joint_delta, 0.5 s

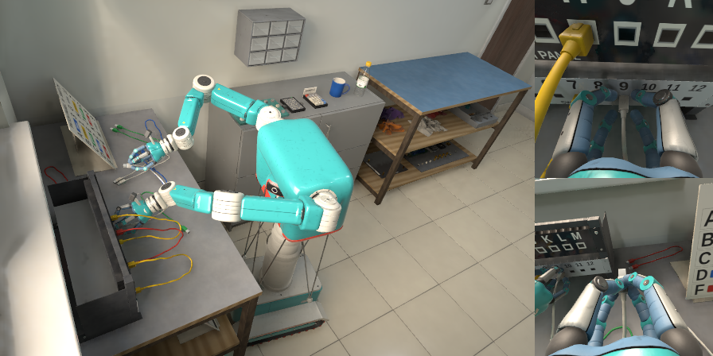R joints 91 66 -86 116 19 -58 -126, 627 -205 177, 93 13 -35, -18 -68 -71, 2, tips 0 -1 120, 6 0 123, 0 14 122, -16 0 122. L joints 105 10 -111 61 41 -64 -110, 701 12 81, 90 16 -40, 41 -62 67, 31, tips 0 22 123, 21 0 123, 0 -23 123, -22 0 123. Torso joints 293. Base. Camera 644 985 1164, -34 -68 -66, -93 33 14

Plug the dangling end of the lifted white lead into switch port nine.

R492497502497495500501498t500513491i474500480m500475483r527500482 L573542521703525374573498t500500500i500500500m500500500r500500500 T503 B500500500
